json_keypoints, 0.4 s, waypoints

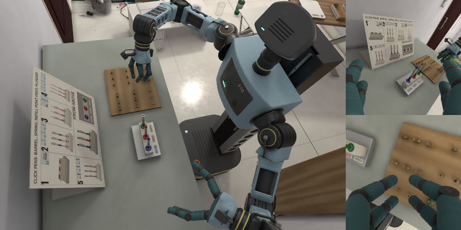R 463 -190 139, 18 33 -93, 36 -90 -25, 15, tips 18 -16 131, 19 16 131, -19 16 131, -19 -16 131. L 434 320 307, 61 -73 -30, -66 -68 32, 112, tips 19 66 131, 19 -66 131, -19 -66 131, -19 66 131. Base. Camera 556 362 875, -23 -41 -88, -96 27 12
{"right": {"points": [441.2, -229.6, 250.6, 456.2, -173.8, 143.9, 469.0, -205.4, 135.0], "thumb": [18.4, -15.7, 131.1], "index": [18.6, 15.7, 131.1], "middle": [-18.6, 15.9, 131.2], "ring": [-18.6, -16.1, 131.1]}, "left": {"points": [360.1, 408.3, 342.9, 390.1, 275.6, 328.0, 477.0, 365.3, 286.1], "thumb": [18.6, 66.1, 131.0], "index": [18.6, -66.1, 131.0], "middle": [-18.6, -66.1, 131.0], "ring": [-18.6, 66.1, 131.0]}, "base": [0.0, 0.0, 0.000]}

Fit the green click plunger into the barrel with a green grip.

{"right": {"points": [468.4, -257.3, 178.1, 460.2, -238.7, 58.5, 460.2, -273.9, 58.2], "index": [18.6, 15.5, 131.2], "middle": [-18.6, 15.7, 131.2], "ring": [-18.6, -15.9, 130.9]}, "left": {"points": [360.5, 408.5, 342.5, 390.4, 275.7, 327.6, 477.3, 365.4, 285.8]}}
